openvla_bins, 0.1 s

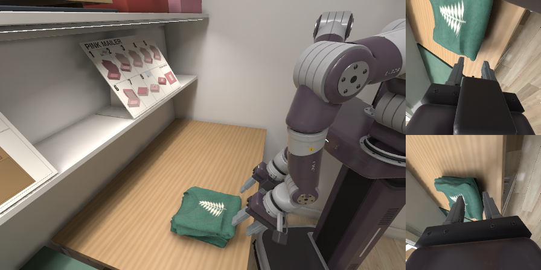R 166 209 695, -53 69 49, 79 61 -1, 43. L 121 274 589, -52 66 54, 80 60 4, 43. Base. Camera 1410, -4 -86 -52

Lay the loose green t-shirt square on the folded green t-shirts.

129 124 126 127 129 125 127 129 124 125 126 128 126 128 128 128 128
